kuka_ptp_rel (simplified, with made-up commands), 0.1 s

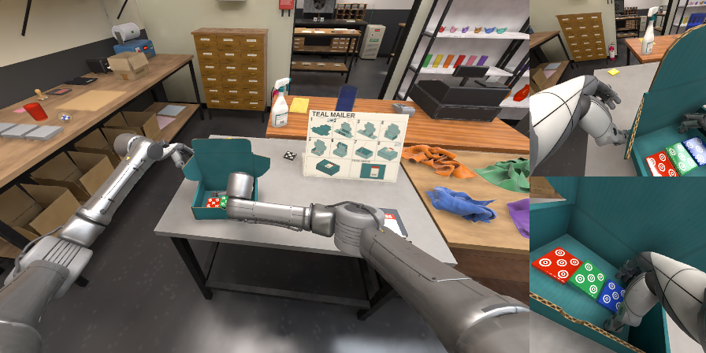R joints 60 7 -76 71 21 -70 82, 687 127 17, 2 0 -100, 100 7 2, 85, tips 10 -3 133, 24 98 136, 6 99 135, -11 101 131. L joints 34 41 -15 87 57 -63 34, 755 323 138, 3 -51 -86, -100 -7 0, 56, tips 13 -18 134, 25 -92 136, 6 -88 136, -11 -89 132. Torso joints 809. Base. Head 3 42. Camera 136 7 664, 74 4 -68, 5 -100 0

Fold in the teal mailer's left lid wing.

R: GRIP(70.5)
R: SET_thumb({thumb_x 0.0, thumb_y 1.7, thumb_z 0.0})
R: SET_index({index_x 0.0, index_y -1.0, index_z 0.1})
L: PTP_REL {A1 -0.95, A2 -0.42, A3 0.57, A4 1.14, A5 0.37, A6 0.61, A7 0.40}
L: GRIP(50.9)
L: SET_thumb({thumb_x 0.3, thumb_y -1.0, thumb_z -0.1})
L: SET_index({index_x 0.0, index_y 2.3, index_z 0.8})
L: SET_ring({ring_x 0.0, ring_y 1.7, ring_z 0.0})
